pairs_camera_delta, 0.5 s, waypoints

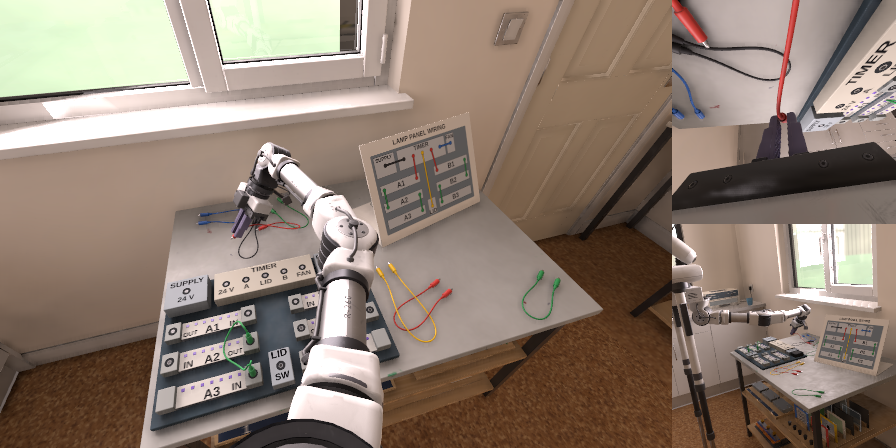R -265 19 816, -51 81 29, 57 57 -59, 11. Base. Camera 671, 0 -72 -69

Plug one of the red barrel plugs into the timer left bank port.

position x=+42 y=-117 z=-43 rotation rx=+22.5 ry=+12.6 rz=-26.1 grip=-11 | base forward=+0 left=+0 turn_left=+0.0
